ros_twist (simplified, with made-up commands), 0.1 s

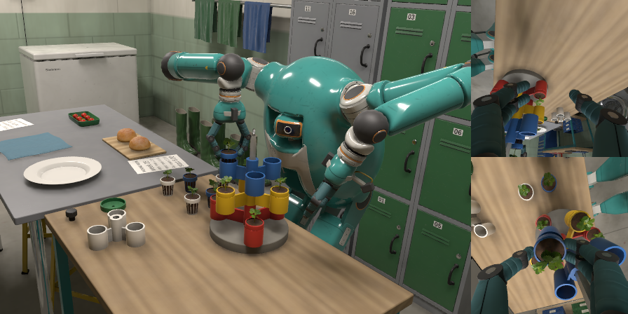R 402 50 244, -1 -1 -100, -96 28 1, 44, tips 0 -31 145, 12 30 147, -12 30 147. L 379 365 201, 18 -40 -90, 91 42 0, 61, tips 0 40 146, 12 -39 147, -12 -39 147. Base. Camera 1118 1011 675, -57 -74 -35, -80 60 3

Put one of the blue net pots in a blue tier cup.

right_twist: {linear: {x: 0.000, y: 0.000, z: -0.038}, angular: {x: 0.00, y: 0.00, z: 0.00}}
right_gripper: {position: 0.029}
right_thumb: {thumb_x: 0.000, thumb_y: 0.000, thumb_z: 0.000}
right_index: {index_x: 0.000, index_y: 0.000, index_z: 0.000}
right_middle: {middle_x: 0.000, middle_y: 0.000, middle_z: 0.000}
left_twist: {linear: {x: 0.000, y: 0.000, z: 0.000}, angular: {x: 0.00, y: 0.00, z: 0.00}}
left_gripper: {position: 0.062}
left_thumb: {thumb_x: 0.000, thumb_y: 0.000, thumb_z: 0.000}
left_index: {index_x: 0.000, index_y: 0.000, index_z: 0.000}
left_middle: {middle_x: 0.000, middle_y: 0.000, middle_z: 0.000}
cmd_vel: {linear: {x: 0.000, y: 0.000}, angular: {z: 0.00}}
